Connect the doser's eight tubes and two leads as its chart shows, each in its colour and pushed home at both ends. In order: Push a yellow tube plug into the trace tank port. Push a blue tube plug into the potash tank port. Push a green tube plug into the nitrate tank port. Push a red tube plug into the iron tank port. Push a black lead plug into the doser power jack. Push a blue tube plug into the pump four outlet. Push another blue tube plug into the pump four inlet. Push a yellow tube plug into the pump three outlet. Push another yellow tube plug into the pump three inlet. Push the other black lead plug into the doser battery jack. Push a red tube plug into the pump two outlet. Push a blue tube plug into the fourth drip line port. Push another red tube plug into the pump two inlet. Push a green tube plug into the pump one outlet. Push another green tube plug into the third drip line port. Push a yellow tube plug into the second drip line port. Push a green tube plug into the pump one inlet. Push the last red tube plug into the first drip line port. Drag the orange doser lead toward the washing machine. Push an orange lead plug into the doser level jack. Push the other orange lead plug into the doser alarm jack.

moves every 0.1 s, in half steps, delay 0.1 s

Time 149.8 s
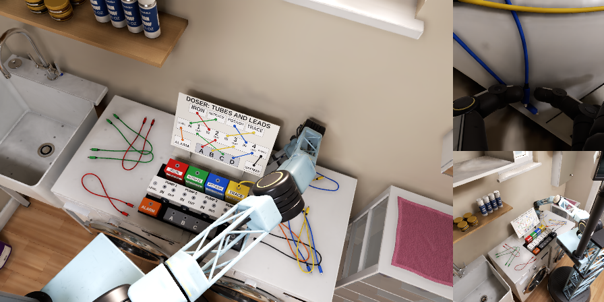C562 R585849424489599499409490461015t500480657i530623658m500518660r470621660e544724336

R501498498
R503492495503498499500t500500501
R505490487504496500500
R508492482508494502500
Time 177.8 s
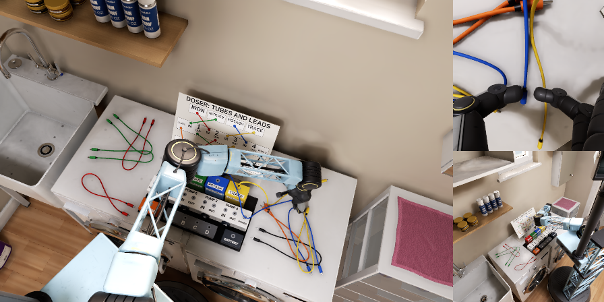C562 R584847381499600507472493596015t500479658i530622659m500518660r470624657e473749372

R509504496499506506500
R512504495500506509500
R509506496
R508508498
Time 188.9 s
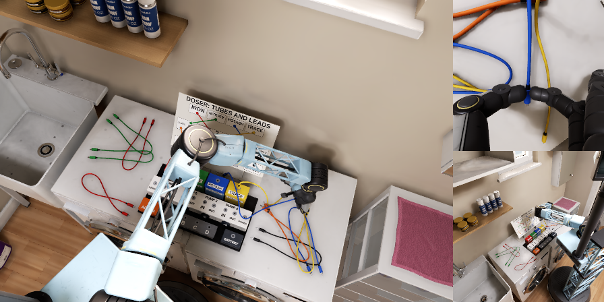C562 R587845380497600509473491596003t500485659i530608671m500512661r470603673e484729374

R501500498500502500500i500502498m500477484r500497501e539434492
Rt500515490m500476484r500497501e535438490
hold
Rt500516489i500503498m500475482r500497502
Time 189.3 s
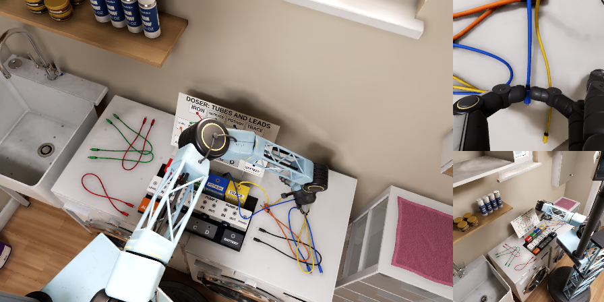C562 R588845380497600509474490596003t500485659i530605672m500511661r470598674e491715373

R499500497497500501500
hold
R501500498
Ri500502498r500498501
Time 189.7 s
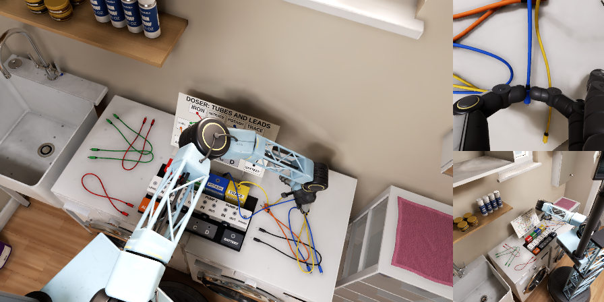C562 R588845380496600508474491596003t500485659i530606672m500512661r470596676e492714372

hold
R501500498
hold
hold
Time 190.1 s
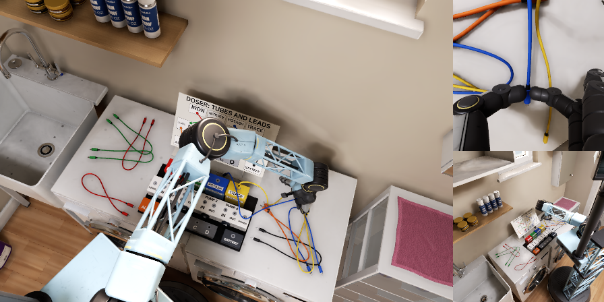C562 R588845380496600508474491596003t500485659i530602674m500512661r470595676e492714372

hold
hold
R501502498500502500500
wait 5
R500476500500498500500
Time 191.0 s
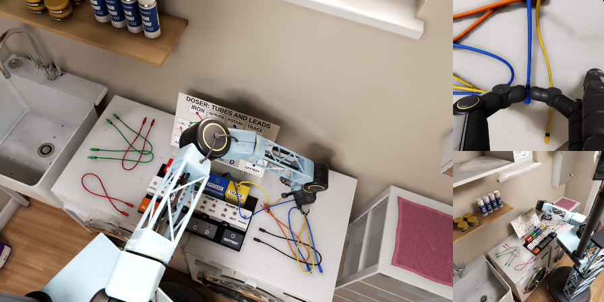C562 R588846380496600508475491596003t500485659i530602674m500512661r470595676e492715372

R498450499500494500500
R490426497500484500500
R481416489500472500500
R471408486500464500500
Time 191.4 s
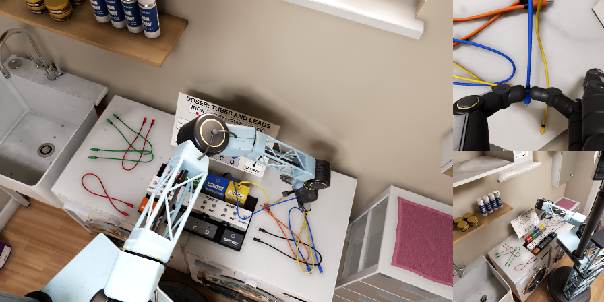C562 R587837379496600508470491595003t500485659i530602674m500512661r470595676e490708373

R465404481499462502500
R462404479497462501500
R462404479497462501500
R459404479497460501500e454432497
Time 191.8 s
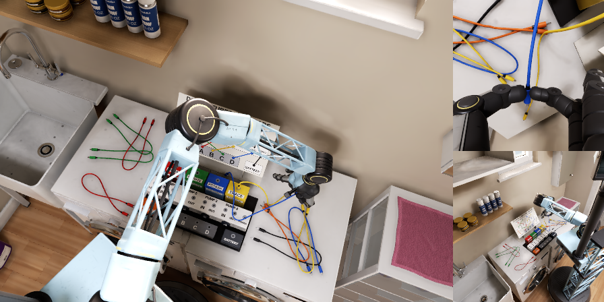C562 R580817376495600507445491583003t500485659i530602674m500512661r470595676e483692373

R459404479497460501500
R455408486497462501500
R452408492497462501500
R446410498497462501500
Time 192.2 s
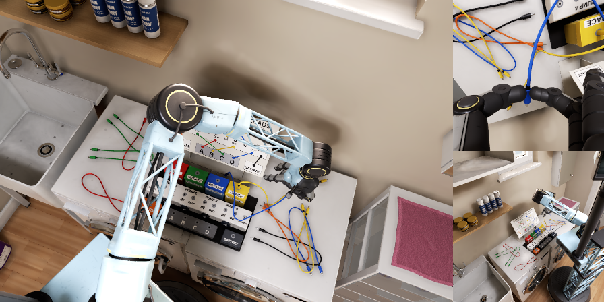C562 R571797372493600506424491564003t500485659i530602674m500512661r470595676e472676372

R442410502496460503500
R440412505496460503500
R440412505499460502500
R441412504499462502500
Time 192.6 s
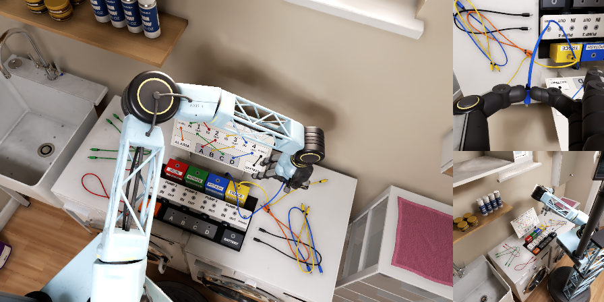C562 R560779372492600503409492540003t500485659i530602674m500512661r470595676e460661368

R440412505497462501500e437438469
R440412505497462501500e436442467
R439412507497460501500
R440412505497460501500
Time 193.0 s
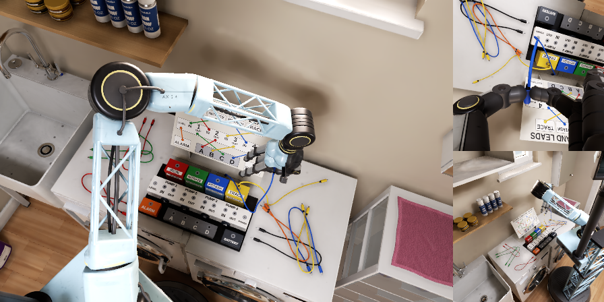C562 R547760373492600501401492514003t500485659i530602674m500512661r470595676e447646361

R440412505497460501500
R442412506499462502500
R444410506499462502500
R454406504497460501500
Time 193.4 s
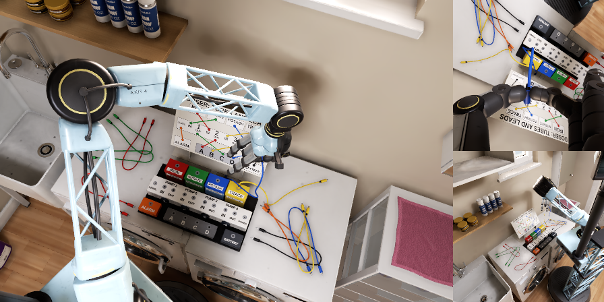C562 R535742374492600498401492485003t500485659i530602674m500512661r470595676e434633350

R463400505497460501500
R476396505498462499500
R486396504502462497500
R492394502503460495500
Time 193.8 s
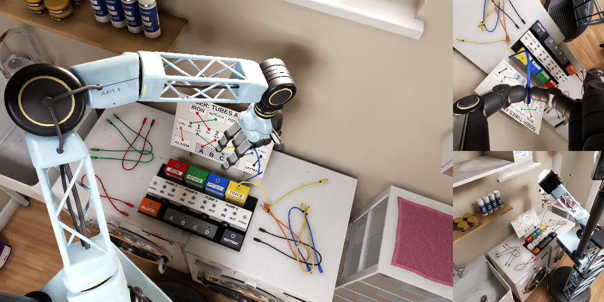C562 R527722374493600496410492458003t500485659i530602674m500511661r470595676e427621337

R493394501503460495500
R493402501505464496500
R495412502504468497500
R497430501502474497500
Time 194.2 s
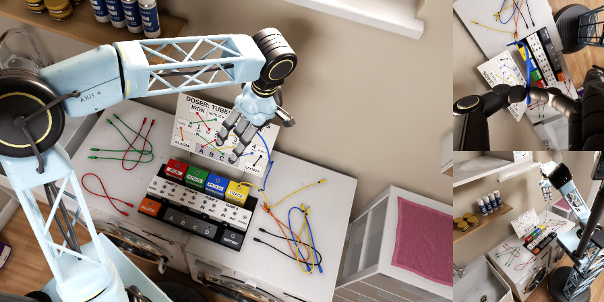C562 R525700375498600498425498434003t500485659i530602674m500511661r470595676e426610322

R497448501501482498500
R498472503502490501500
R499490502500496500500
hold
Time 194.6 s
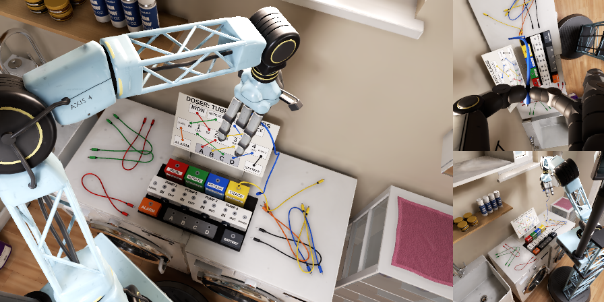C562 R525688375500600500435500424003t500485659i530602674m500511661r470595676e426606315

hold
hold
hold
hold
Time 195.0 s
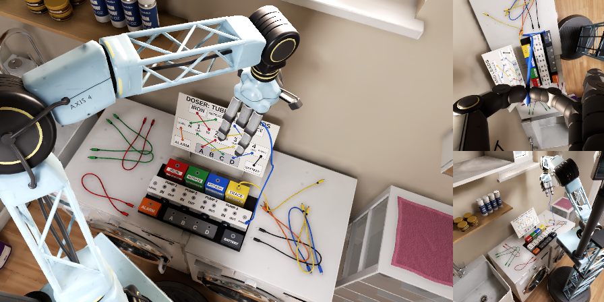C562 R524688375500600500435500424003t500485659i530602674m500511661r470595676e426606315

hold
hold
R501500498
hold
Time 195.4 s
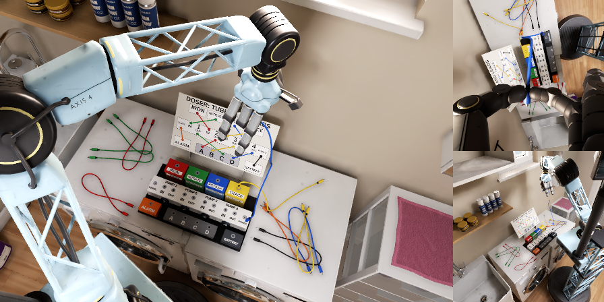C562 R525688375500600500435500424003t500485659i530602674m500511661r470595676e426606315

hold
hold
hold
hold
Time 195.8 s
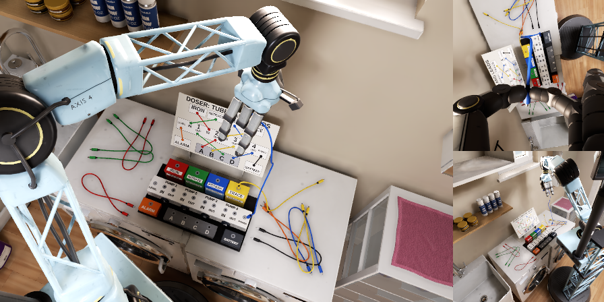C562 R525688375500600500435500424003t500485659i530602674m500511661r470595676e426606315

hold
hold
hold
hold
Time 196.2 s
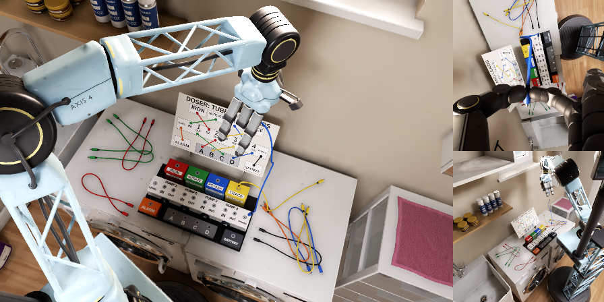C562 R525688375500600500435500424003t500485659i530602674m500511661r470595676e426606315

hold
hold
hold
hold
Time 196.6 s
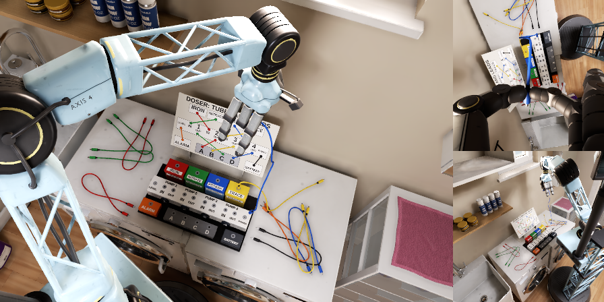C562 R525688375500600500435500424003t500485659i530602674m500511661r470595676e426606315

hold
hold
hold
hold
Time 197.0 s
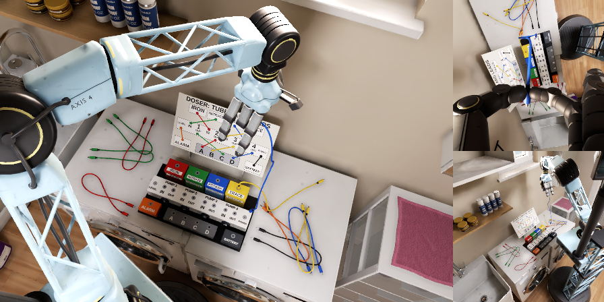C562 R525688375500600500435500424003t500485659i530602674m500511661r470595676e426606315

hold
hold
hold
hold
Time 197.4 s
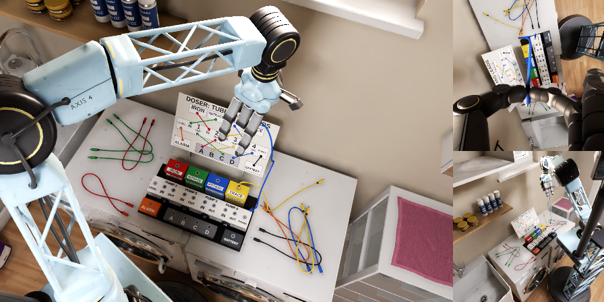C562 R525688375500600500435500424003t500485659i530602674m500511661r470595676e426606315

hold
hold
hold
hold
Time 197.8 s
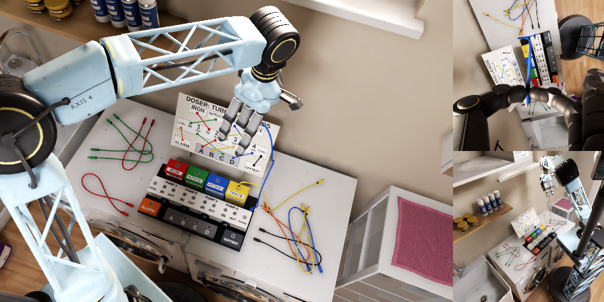C562 R525688375500600500435500424003t500485659i530602674m500511661r470595676e426606315

hold
hold
R514500499
R530502499
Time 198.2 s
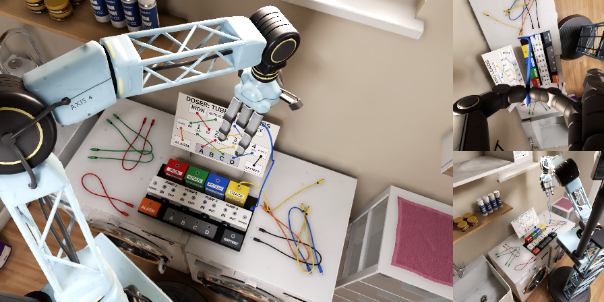C562 R525688375500600500435500424003t500485659i530602674m500511661r470595676e426606315

R547504498500496500500
R555506496500490500500
R560506495500484500500
R565506495500482500500
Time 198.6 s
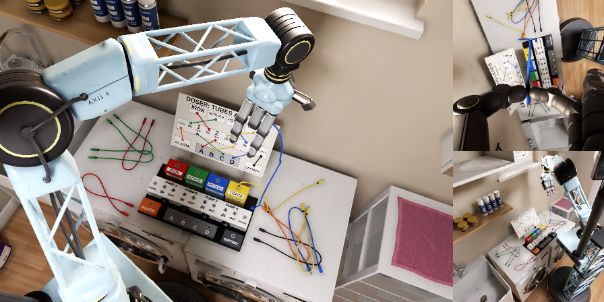C562 R533689375500600499438499421003t500485659i530602674m500511661r470595676e433607319

R566506496501484498500
R565506497501484498500
R564506497501482498500m500475483
R564506497501482498500
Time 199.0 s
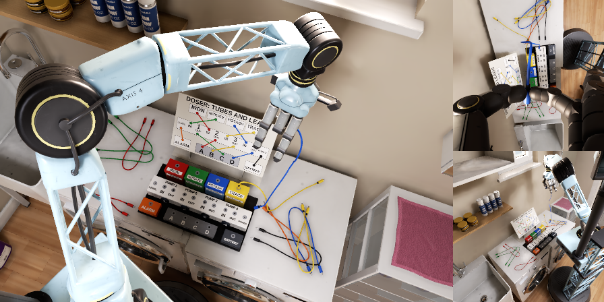C562 R547690374499600499448499414003t500485659i530602674m500511661r470595676e443609324

R565506497501482498500
R565506495501482498500
R565506495500482500500
R564506497500482500500
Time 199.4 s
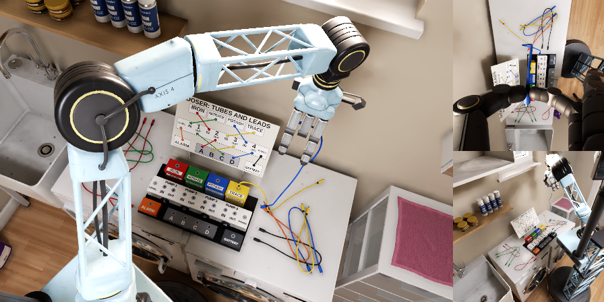C562 R560692373500600499461499408003t500485659i530602674m500511661r470595676e455612328

R564506497501482498500
R564506497501484498500
R564504497501484498500
R565506497501482498500
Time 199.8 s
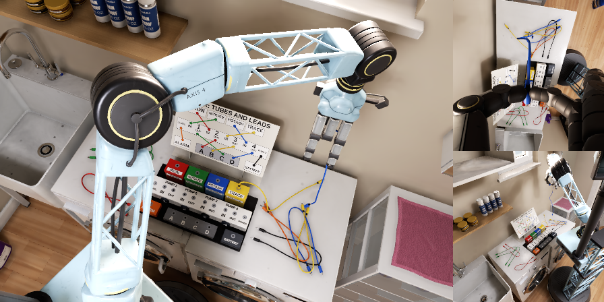C562 R575693373500600499474499403003t500485659i530602674m500511661r470595676e469617332

R565508495501482498500
R565506495500482500500
R564504497500482500500
R565506497501482498500
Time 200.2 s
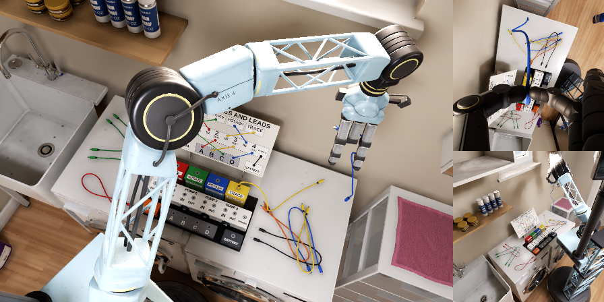C562 R589694372499600499488499401003t500485659i530602674m500511661r470595676e482622334

R564512497503482499500
R562522496503482499500
R555554496501476498500
R544588499501470498500
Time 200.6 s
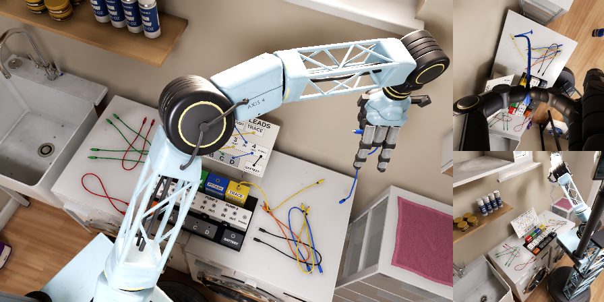C562 R602698371500600500501500400003t500485659i530602674m500511661r470595676e494628335

R527614501500466500500
R512626502501464498500
R504634500501464498500
R497634501500464496500
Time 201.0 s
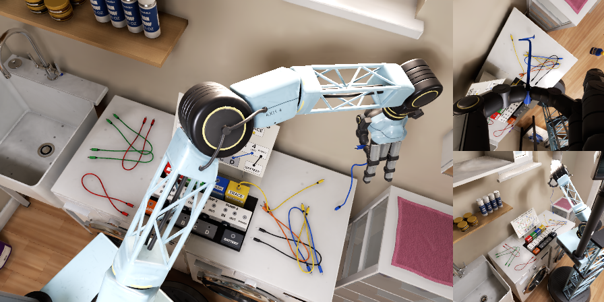C562 R608722372499600500527500404003t500485659i530602674m500511661r470595676e499635339

R479628504503470490500e480514523
R454614509507476483500
R427584512512486475500
R411556512515496469500
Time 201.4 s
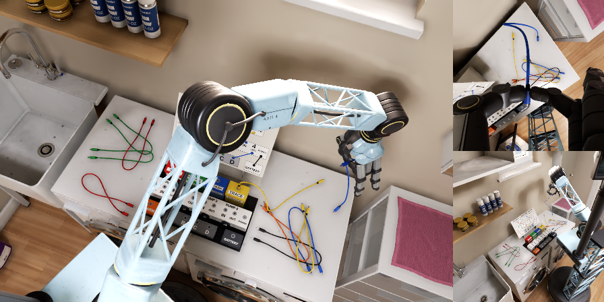C562 R604746373504600502544500410003t500485659i530602674m500511661r470595676e496636342

R405542511517502466500
R407540510517502466500
R409540511516502468500e420454479
R420536508513502473500e442464477
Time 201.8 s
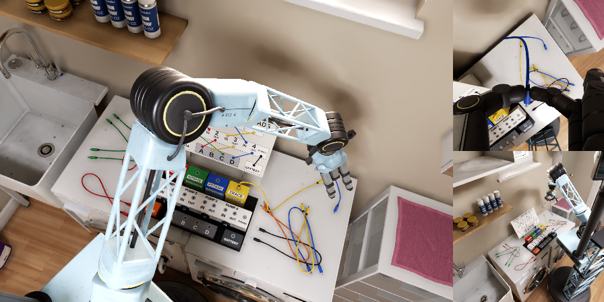C562 R586757376526595514547501411003t500485659i530602674m500511661r470595676e477625339

R441526504509502480500
R460518503506500485500
R469516503506500490500
R466518504505500491500
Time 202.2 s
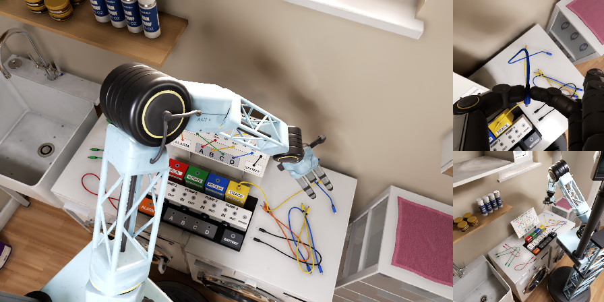C562 R574762378541589521546500411003t500485659i530602674m500511661r470595676e470618333

R467518502506500490500
R467516502506500490500
R470514501506502490500e550482455
R459520504508500486500e544492470
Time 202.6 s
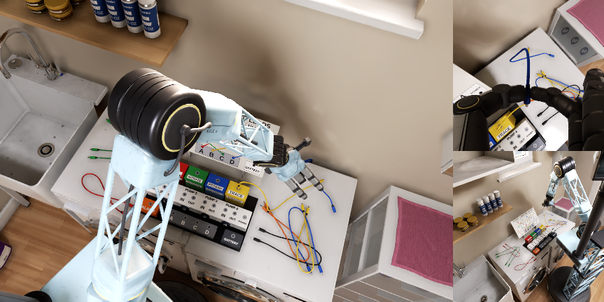C562 R566766378549584525546500411003t500485659i530602674m500511661r470595676e480613323

R440528513511498481500e533504491
R430532514513500477500e507516520
R427534512515500474500e479530550
R419538514517500470500
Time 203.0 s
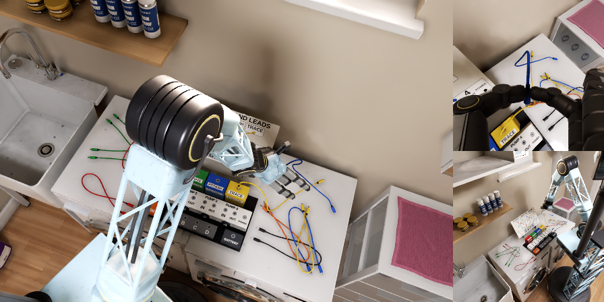C562 R556771380558576530546500411003t500485659i530602674m500511661r470595676e483614323

R411544517517500469500
R410546514516500468500
R413546513516500468500
R413544513516500468500
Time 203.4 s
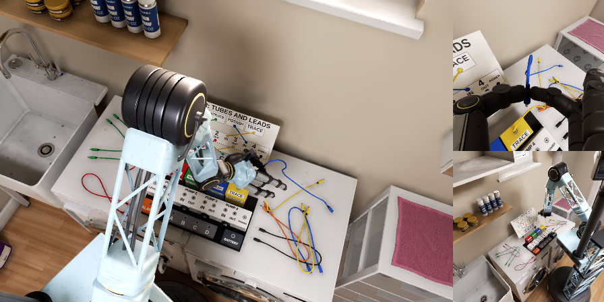C562 R539779384572558538546501411003t500485659i530602674m500511661r470595676e476625339

R415544512516500468500
R417544513516500468500
R419544514516500468500
R422546514516500468500
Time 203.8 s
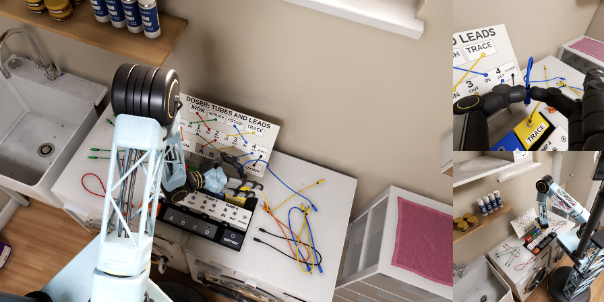C562 R519788387583534544547501412003t500485659i530602674m500511661r470595676e457652364

R428548510515502469500
R431550510514502471500e423632551
R444558510513500473500e435634542
R472576505510500478500e456642535
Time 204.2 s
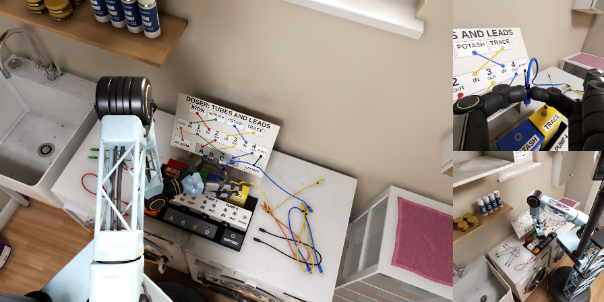C562 R506796389588514546546501411003t500485659i530601674m500511661r470595676e445672373

R495586504509500484500e476628528
R510572503
R510550503
R504524500
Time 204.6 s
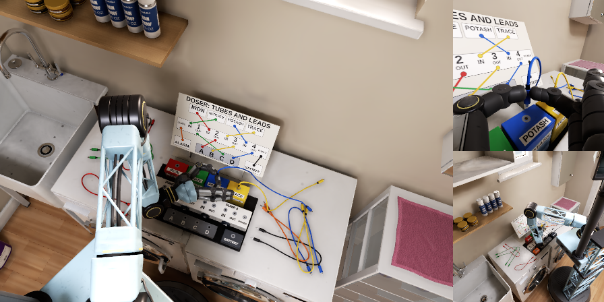C562 R503813391589501546546501411003t500485659i530602674m500511661r470595676e439699379

hold
hold
hold
hold
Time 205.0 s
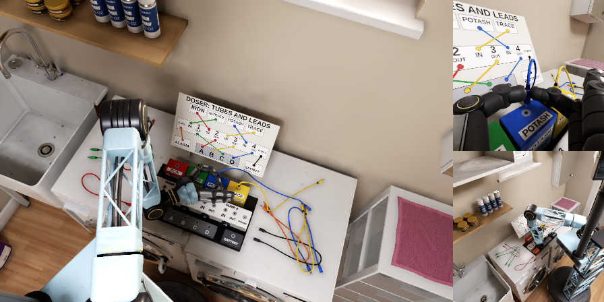C562 R503814391589501546546501411003t500485659i530602674m500511661r470595676e439700379

hold
R498502499499500497500
R496506500
R496508500499500497500
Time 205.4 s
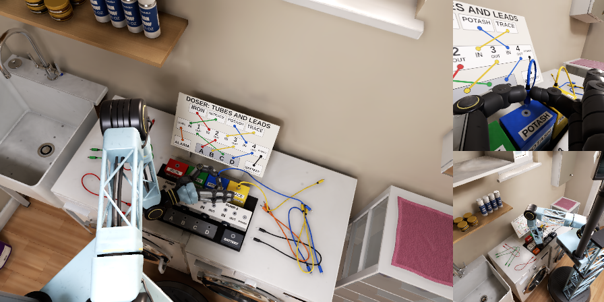C562 R503815391589501546546500411003t500485659i530602674m500511661r470595676e438700379

R498508499
R499508497
R501508498
R502508501
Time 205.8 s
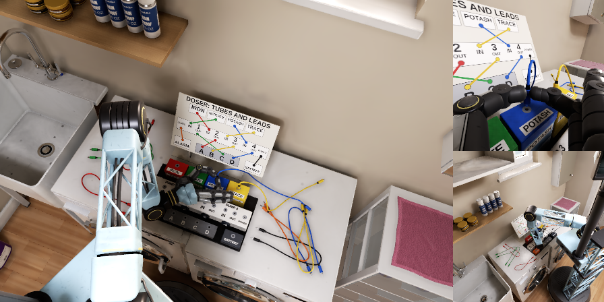C562 R503816391589500546546499411003t500485659i530602674m500511661r470595676e438703379

R503508502
R503510502
R502510501
R500510500
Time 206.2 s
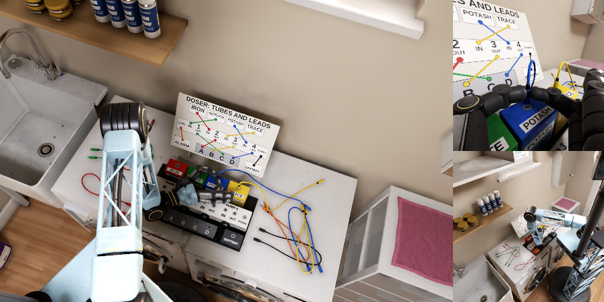C562 R503818391589500546546499411003t500485659i530602674m500511661r470595676e438705379

R498510499
R498510499
R498512499e506510501
R498514499
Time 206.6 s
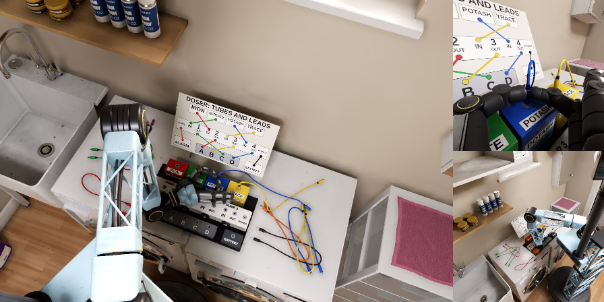C562 R503819391589500546546499411003t500485659i530602674m500511661r470595676e437706379

R498516499
R498514499
hold
hold
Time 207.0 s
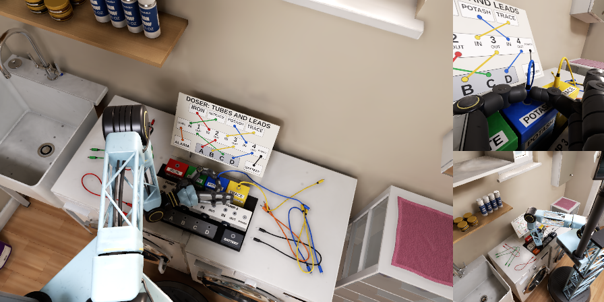C562 R503821391589500546546499411003t500485659i530602674m500511661r470595676e438708379

R500500500500500500500
hold
hold
hold
hold
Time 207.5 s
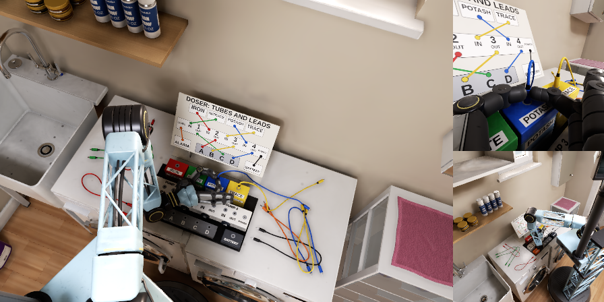C562 R503821391589500546546500411003t500485659i530602674m500511661r470595676e438708379

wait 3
Rt500513491i500505497m500481488
Rt500504498i500502499m500493497
Rt500499500i500501500m500500501
Ri500499500m500501500
Rt500499500
